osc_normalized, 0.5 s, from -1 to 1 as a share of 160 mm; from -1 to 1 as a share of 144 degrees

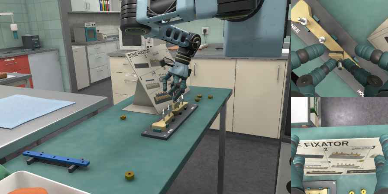R 530 -246 1190, 57 -1 -82, -2 -100 0, 112, tips 19 -66 131, 19 66 131, -19 66 131, -19 -66 131. L 341 -27 956, 26 27 -93, 72 -70 0, 36, tips 19 26 110, 19 -26 110, -19 -11 130, -19 13 130. Base. Camera -36 846 1239, 47 -84 -29, -88 -48 -5

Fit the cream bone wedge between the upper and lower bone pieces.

[-0.001, -0.002, 0.000, 0.000, 0.000, 0.000, -1.00, 0.000, 0.000, 0.000, 0.000, 0.000, 0.000, 0.000, 0.000, 0.000, 0.000, 0.000, 0.000, -0.001, -0.007, -0.001, 0.000, 0.000, 0.000, 0.36, 0.000, 0.000, 0.000, 0.000, 0.000, 0.000, 0.000, 0.000, 0.000, 0.000, 0.000, 0.000, 0.000, 0.000, 0.000]
